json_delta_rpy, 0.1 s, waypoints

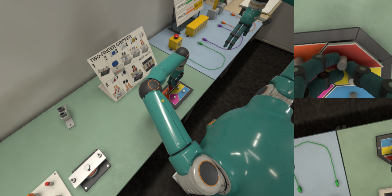R 364 -353 335, 0 0 -100, 0 100 0, 126, tips 0 -75 146, 12 74 147, -12 74 147. L 498 -106 52, 0 4 -100, 0 -100 -4, 3, tips 0 11 146, 12 -12 148, -12 -6 145. Base. Camera 155 373 768, 44 -33 -84, -63 -78 -2

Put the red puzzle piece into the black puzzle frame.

{"right": {"position": {"x": 0.1, "y": -0.2, "z": -0.1}}, "left": {"position": {"x": 0.2, "y": -0.5, "z": -10.3}, "rotation": {"roll": 0.5, "pitch": 0.3, "yaw": 0.4}, "grip": 0.00, "thumb": {"thumb_x": 0.0, "thumb_y": -4.2, "thumb_z": -1.6}, "index": {"index_x": 0.0, "index_y": 7.6, "index_z": -3.3}, "middle": {"middle_x": 0.0, "middle_y": -0.1, "middle_z": 0.0}}, "base": {"forward": 0.1, "left": -0.3, "turn_left": 0.0}}
